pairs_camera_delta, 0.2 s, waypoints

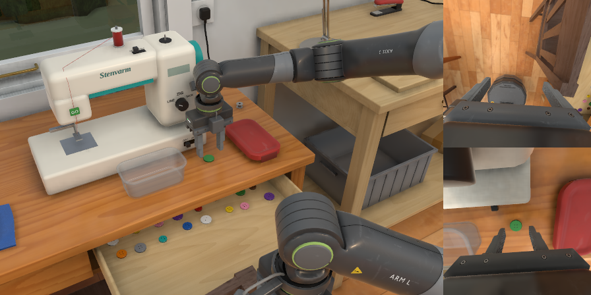R -31 3 1180, 0 80 61, 86 -31 41, 49. L 93 257 619, 0 80 60, -50 -52 69, 110. Camera 1511, 0 -80 -60

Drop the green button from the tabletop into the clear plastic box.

R: position x=-3 y=+12 z=+10 rotation rx=+0.0 ry=+0.8 rz=+0.5 | L: position x=+0 y=+0 z=+0 rotation rx=+0.0 ry=+0.0 rz=+0.1
